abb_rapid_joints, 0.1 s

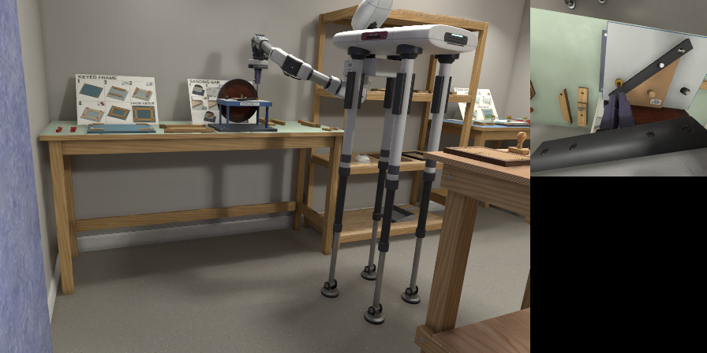R joints -69 109 73 75 74 110 162, 727 266 1089, 0 0 -100, -10 99 0, 4. Torso joints 568. Base. Camera -1113 1621 1111, 76 -60 -25, -61 -79 5
MoveAbsJ [-68.9,109.4,73.2,75.0,74.4,110.3,162.1], vmax, fine, tool0;
g_MoveTo 4.2;
Set_torso [568.1];
Set_base [0.0,0.0,0.0];

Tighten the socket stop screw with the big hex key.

MoveAbsJ [-68.6,109.7,72.9,74.5,74.3,110.7,163.2], vmax, fine, tool0;
g_MoveTo 0.0;
